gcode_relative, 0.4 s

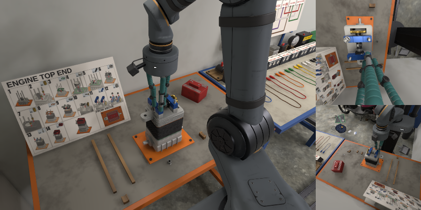R 486 -35 242, -1 -1 -100, -74 -67 1, 23. Base. Camera 36 242 684, 65 -39 -65, -50 -87 2

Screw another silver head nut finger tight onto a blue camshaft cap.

G91 G1 X-0.2 Y0.1 Z0.2 A0.5 B0.0 C49.9 S22.6
